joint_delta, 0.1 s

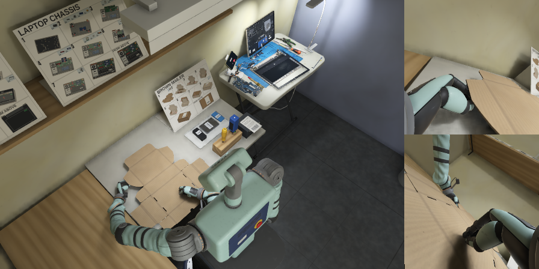R joints -15 0 -34 111 -14 -20 14, 375 3 24, 57 26 -78, 71 32 63, 0, tips 10 36 102, 19 40 105, 3 43 106. L joints 58 39 -89 46 33 37 104, 622 164 18, 10 -92 -37, -99 -11 1, 0, tips 11 -38 103, 20 -39 104, 3 -43 106. Torso joints 249. Base. Camera -245 435 1597, 43 -40 -81, -68 -74 1

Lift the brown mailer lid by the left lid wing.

R496489508469471535503500t501500500i500500500m500498499 L500500500501500500500500t501500500i500499500m500501500 B500500500
